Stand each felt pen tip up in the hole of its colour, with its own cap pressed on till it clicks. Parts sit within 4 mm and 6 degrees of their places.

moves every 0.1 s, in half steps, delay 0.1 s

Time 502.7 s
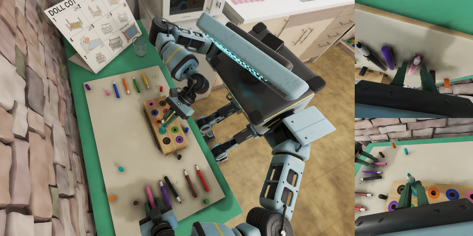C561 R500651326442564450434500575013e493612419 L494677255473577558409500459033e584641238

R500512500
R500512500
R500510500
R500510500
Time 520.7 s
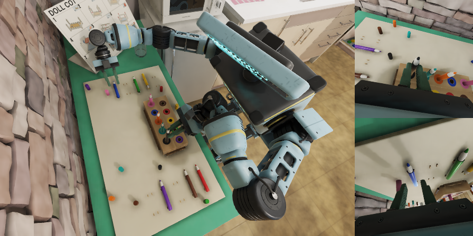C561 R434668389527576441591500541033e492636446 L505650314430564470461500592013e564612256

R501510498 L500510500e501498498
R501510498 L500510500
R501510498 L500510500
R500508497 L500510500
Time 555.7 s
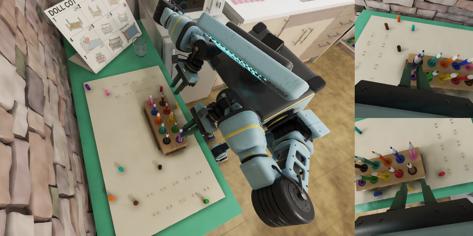C561 R511647368455587481460500592033e497605446 L519647314433568471465505593013e571601254

L502510504505492510500
hold
hold
L500500500
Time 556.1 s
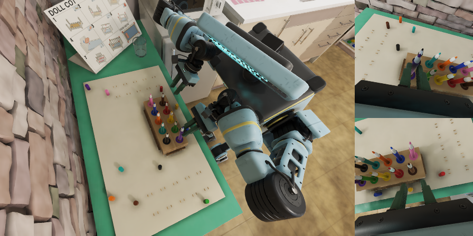C561 R511647368455587481460500592033e497605445 L519648315430564469460500592013e568602256

hold
L499502502
L500506503
L500510503
L500512503
L500512500
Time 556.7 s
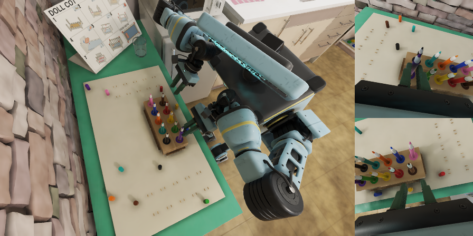C561 R511647368455587481460500592033e497605446 L519650316430564469460500592013e567602257

L500510500
L500510500
L500512500
L500512500
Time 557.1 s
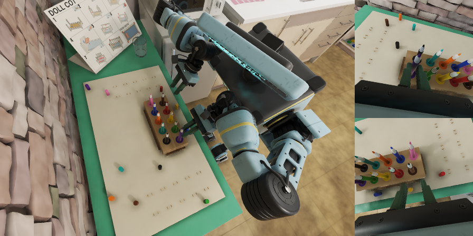C561 R511647368455587481460500592033e497605445 L519652316430564469460500592013e566604257

L500510500e499496504
L500510500e499496504
L500510500e497502503
L500512500e496510499
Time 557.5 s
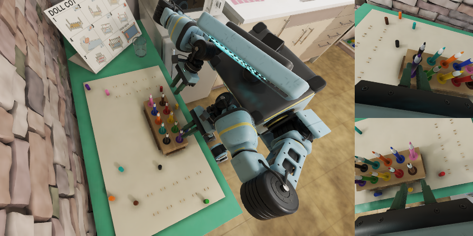C561 R511647368455587481460500592033e497605446 L519655316430564469460500592013e566604257

L500512500e496508502
L500512500
L500510500
L500512500
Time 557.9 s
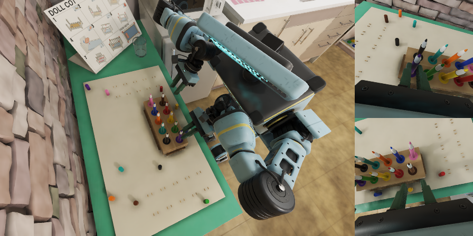C561 R511647368455587481460500592033e497605445 L519657316430564469460500592013e565605257

L500512500
L500510500
L500510500
L500510500
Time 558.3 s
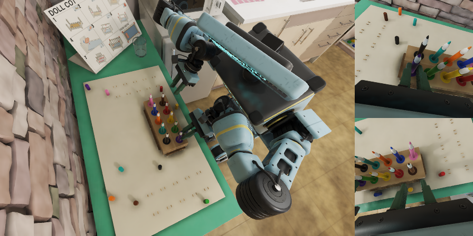C561 R511647368455587481460500592033e497605446 L519660316430564469460500592013e564607258

hold
hold
L500502500501500498520
hold
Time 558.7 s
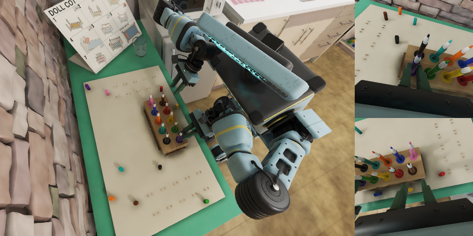C561 R511647368455587481460500592033e497605446 L519660316430564469460500592015e564608258

hold
hold
hold
hold
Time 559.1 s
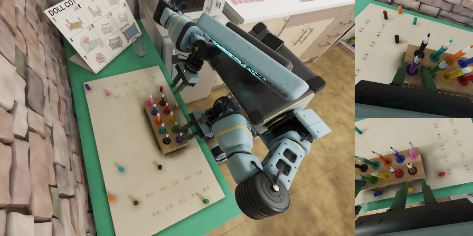C561 R511647368455587481460500592033e497605445 L519661316430565470460500592033e564608258

L502498501
L506490502
L513476506
L523458507500500497500
